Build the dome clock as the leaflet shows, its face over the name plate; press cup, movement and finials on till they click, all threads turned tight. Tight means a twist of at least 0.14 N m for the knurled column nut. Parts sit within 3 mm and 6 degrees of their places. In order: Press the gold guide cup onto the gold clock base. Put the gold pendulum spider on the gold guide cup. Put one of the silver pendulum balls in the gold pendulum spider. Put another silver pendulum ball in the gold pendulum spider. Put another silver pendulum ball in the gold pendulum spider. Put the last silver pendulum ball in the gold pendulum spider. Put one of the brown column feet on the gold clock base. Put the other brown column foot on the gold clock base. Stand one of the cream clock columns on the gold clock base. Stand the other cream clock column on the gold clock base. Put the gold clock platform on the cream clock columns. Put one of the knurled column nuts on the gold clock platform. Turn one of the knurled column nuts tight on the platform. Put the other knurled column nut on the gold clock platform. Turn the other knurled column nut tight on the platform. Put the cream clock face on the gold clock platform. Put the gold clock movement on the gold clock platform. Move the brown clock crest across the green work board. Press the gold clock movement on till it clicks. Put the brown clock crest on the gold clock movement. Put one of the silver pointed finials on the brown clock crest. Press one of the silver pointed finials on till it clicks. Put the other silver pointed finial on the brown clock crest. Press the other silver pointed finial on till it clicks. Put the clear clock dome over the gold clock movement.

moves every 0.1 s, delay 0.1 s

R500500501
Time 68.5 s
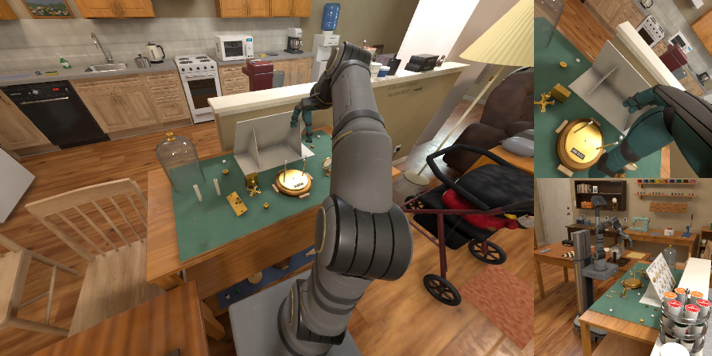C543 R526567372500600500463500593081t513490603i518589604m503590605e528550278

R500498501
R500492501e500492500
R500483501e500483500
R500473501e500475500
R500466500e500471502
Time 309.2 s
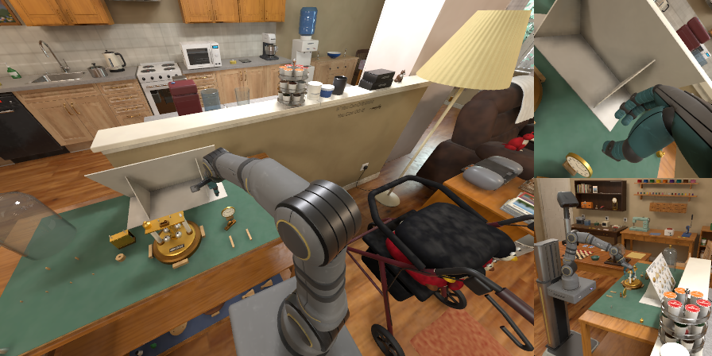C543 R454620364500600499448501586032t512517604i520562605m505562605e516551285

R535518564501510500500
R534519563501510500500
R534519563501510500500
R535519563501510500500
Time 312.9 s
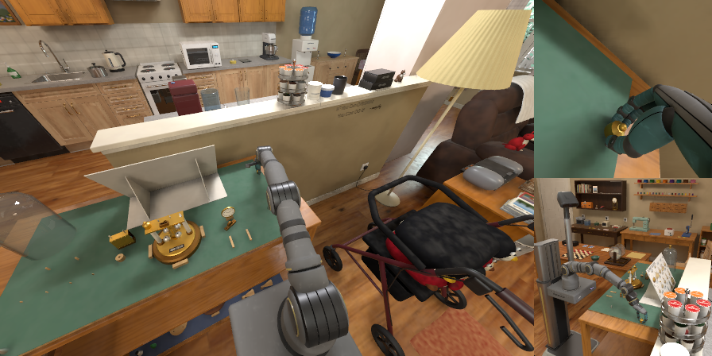C543 R489659434500600500480500598017t512524604i520553606m505554605e512597333

R491469487500493501500t501506499
R483461475500485500500
R475459461500477500500
R469462451499470500500t502508498i499496499
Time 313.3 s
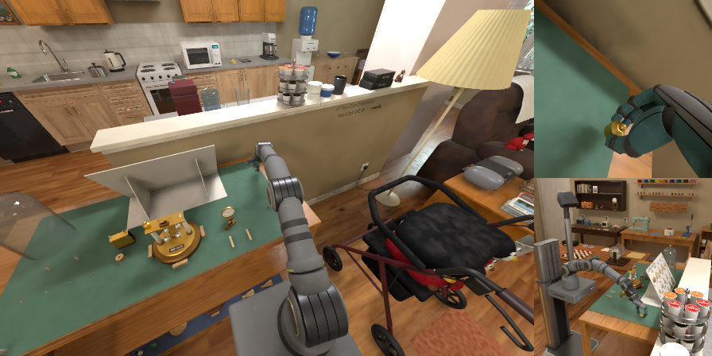C543 R486650430500600501472499596016t512524604i521553606m505553605e513591331

R465467444499464500500m500497499
R462472441499460500500
R461475440500457500500i499495498
R461477441500455500500
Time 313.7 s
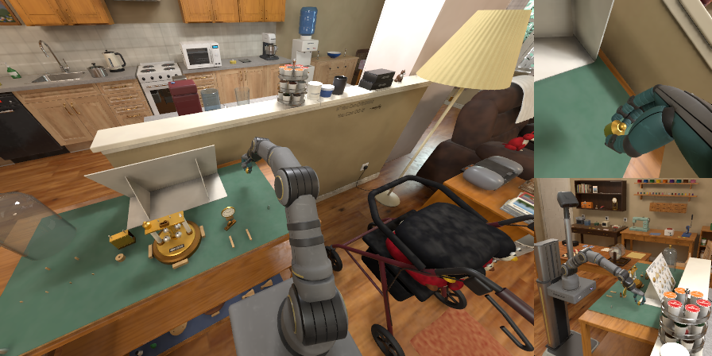C543 R476640413500600500439500579016t513525604i521553606m505553605e518575323

R463479443500454500500
R464479444499453500500
R465480445499453500500
R465480446499453501500
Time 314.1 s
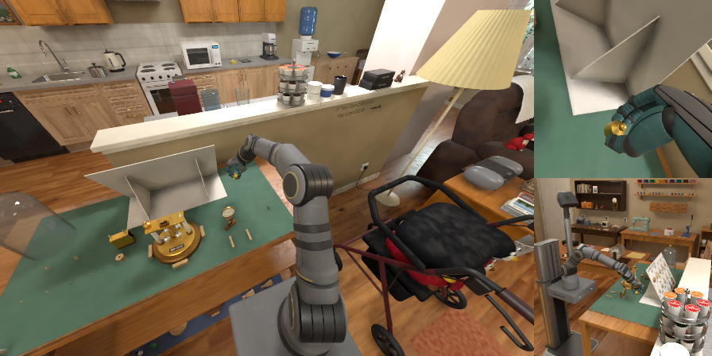C543 R464634395501600501409500541016t513525604i520553605m505553605e523569319

R465480446499453501500
R465480446499453501500
R464480445499453500500
R463479443499454500500
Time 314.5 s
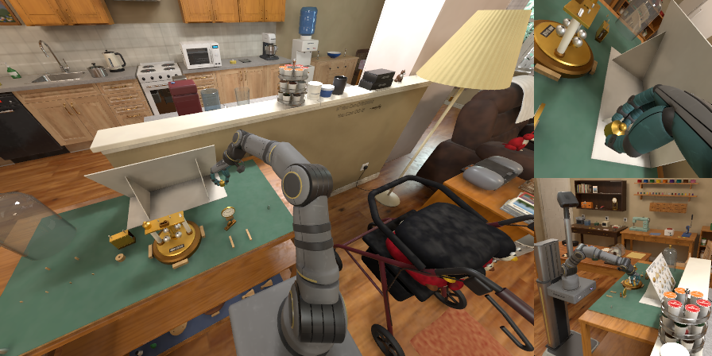C543 R453628378500600501400500493016t513525604i520553605m505553605e522569319

R462479442499455500500
R462479441499456500500
R461480440499459500500
R461482440499463500500
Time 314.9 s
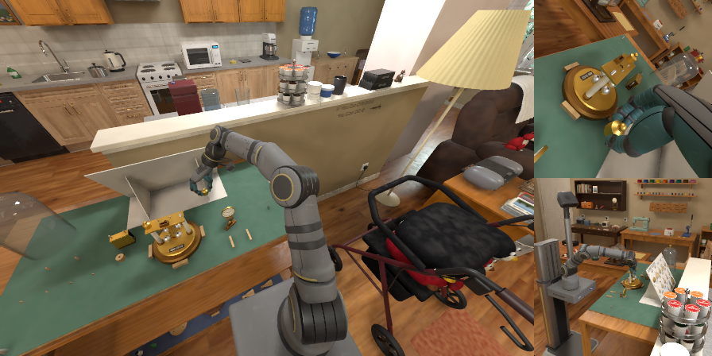C543 R441621360500600501415500447016t513525604i520553605m505553605e516571319

R464486443499469500500
R468492449499475500500
R477501463500483500500
R486507477
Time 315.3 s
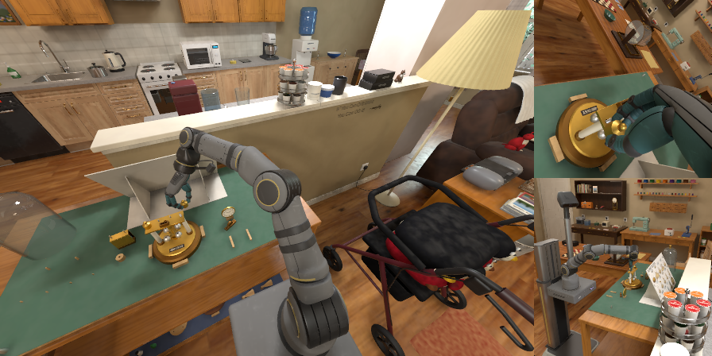C543 R430618343500600500438500422016t513525604i520553605m505553605e507573318

R494508490
hold
R500502499
hold
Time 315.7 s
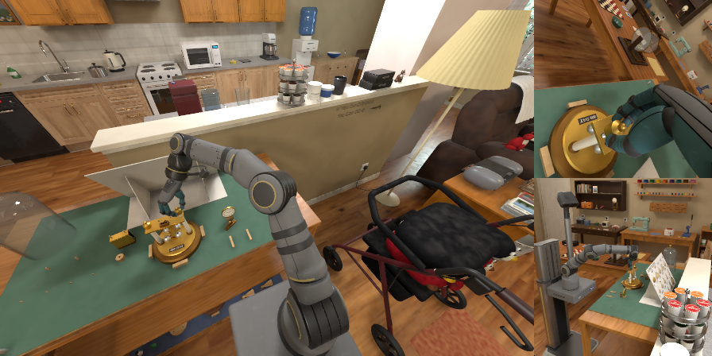C543 R427620339500600500442500419016t513525604i520553605m505553605e504574318

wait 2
R501500501500500501500
R500502501501500501500
R500503501
R500503501501500501500
